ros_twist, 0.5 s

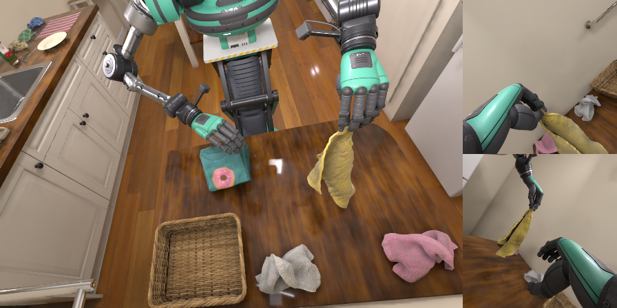R 454 -56 1021, 41 50 -76, 56 52 64, 57, tips 15 11 125, 21 82 125, 4 83 125, -12 84 121, -28 85 109. L 555 194 1161, 40 -9 -91, -89 21 -41, 0, tips 14 -51 120, 23 -54 126, 4 -56 126, -13 -49 122, -28 -50 110. Base. Camera 853 16 1556, -56 -13 -82, 7 98 -20

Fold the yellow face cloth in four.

right_twist: {linear: {x: 0.000, y: -0.003, z: -0.016}, angular: {x: 0.22, y: 0.21, z: -0.09}}
right_gripper: {position: 0.056}
right_thumb: {thumb_x: 0.000, thumb_y: 0.003, thumb_z: 0.000}
right_index: {index_x: 0.002, index_y: 0.000, index_z: 0.000}
right_middle: {middle_x: 0.000, middle_y: -0.002, middle_z: 0.000}
right_ring: {ring_x: -0.001, ring_y: -0.002, ring_z: 0.000}
right_little: {little_x: 0.000, little_y: -0.003, little_z: 0.000}
left_twist: {linear: {x: -0.018, y: -0.006, z: 0.001}, angular: {x: 0.05, y: 0.03, z: -0.39}}
left_gripper: {position: 0.000}
left_thumb: {thumb_x: 0.000, thumb_y: 0.000, thumb_z: 0.000}
left_index: {index_x: 0.000, index_y: 0.000, index_z: 0.000}
left_middle: {middle_x: 0.000, middle_y: 0.000, middle_z: 0.000}
left_ring: {ring_x: 0.000, ring_y: 0.000, ring_z: 0.000}
left_little: {little_x: 0.000, little_y: 0.000, little_z: 0.000}
cmd_vel: {linear: {x: 0.000, y: 0.000}, angular: {z: 0.000}}
